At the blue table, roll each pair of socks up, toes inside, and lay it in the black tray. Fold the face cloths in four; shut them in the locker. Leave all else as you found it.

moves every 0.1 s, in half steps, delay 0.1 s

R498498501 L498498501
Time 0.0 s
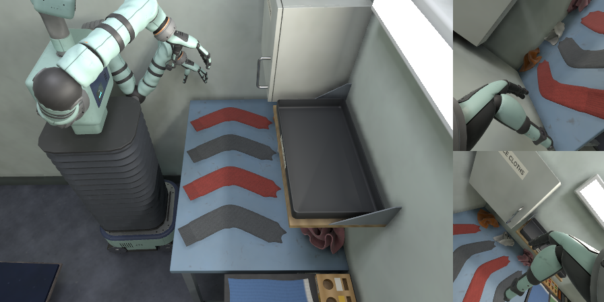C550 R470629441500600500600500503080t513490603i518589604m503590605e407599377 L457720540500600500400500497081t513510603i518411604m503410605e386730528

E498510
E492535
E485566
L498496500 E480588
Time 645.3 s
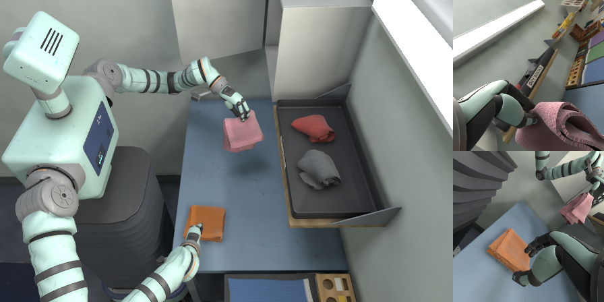C550 R468741354504598520519479596040t513513604i517565605m504566605e420674272 L508675434538589476428544554005t507474605i517458605m504455607e439692501

L495476528
L497490508t507480494i499511496m500508496
Lt507482494i500510496
L498498500t507482495i500510496
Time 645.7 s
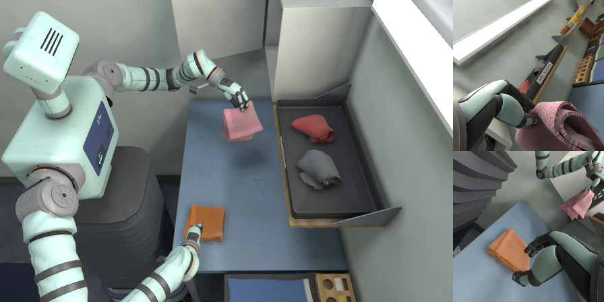C550 R468741354504598520519479596040t513513604i517565605m504566605e420674272 L508672439540589477425546548005t507474605i516458605m504455607e438691504

hold
hold
hold
hold
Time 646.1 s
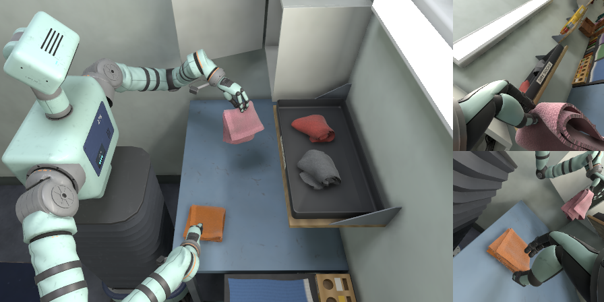C550 R468741354504598520519479596040t513513604i517565605m504566605e420674272 L508672438540589478425546548005t508474605i518458605m504455606e438691504

hold
hold
hold
hold
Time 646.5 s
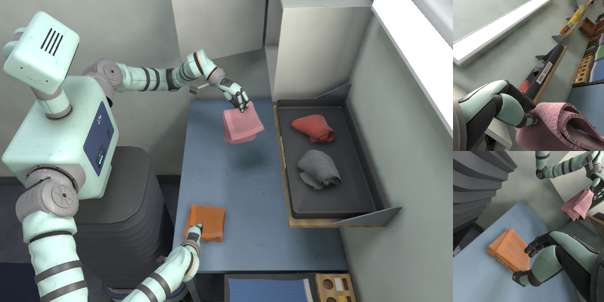C550 R468741354504598520519479596040t513513604i517565605m504566605e420674272 L508672438540589478425546548005t508474605i518458605m504455606e438691504

hold
hold
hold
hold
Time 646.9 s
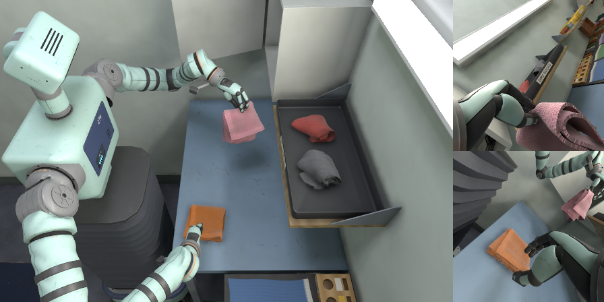C550 R468741354504598520519479596040t513513604i517565605m504566605e420674272 L508672438540589478425546548005t508474605i518458605m504455606e438691504

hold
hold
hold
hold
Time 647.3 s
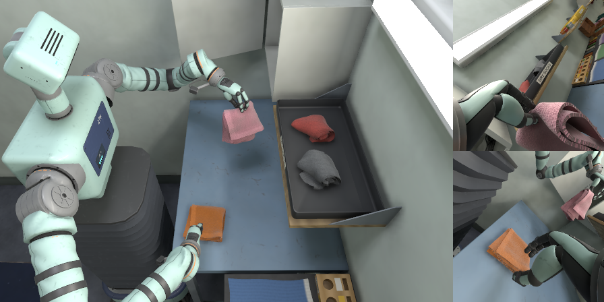C550 R468741354504598520519479596040t513513604i517565605m504566605e420674272 L508672438540589478425546548005t508474605i518458605m504455606e438691504

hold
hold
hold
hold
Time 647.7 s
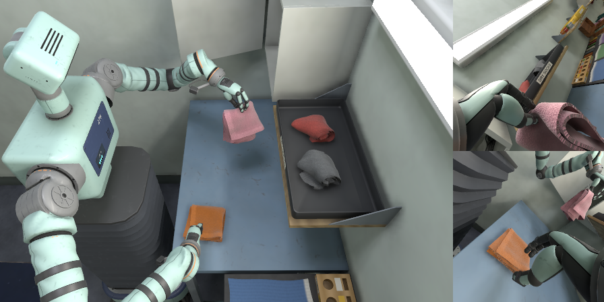C550 R468741354504598520519479596040t513513604i517565605m504566605e420674272 L508672438540589478425546548005t508474605i518458605m504455606e438691504

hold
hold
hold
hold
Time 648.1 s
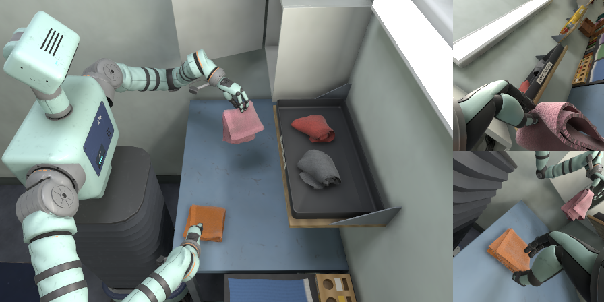C550 R468741354504598520519479596040t513513604i517565605m504566605e420674272 L508672438540589478425546548005t508474605i518458605m504455606e438691504

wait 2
Le505528468
Le508554434
L498498500500498500500t506480494e510556421
L498496500t507477493i498512495m500509496e510550415
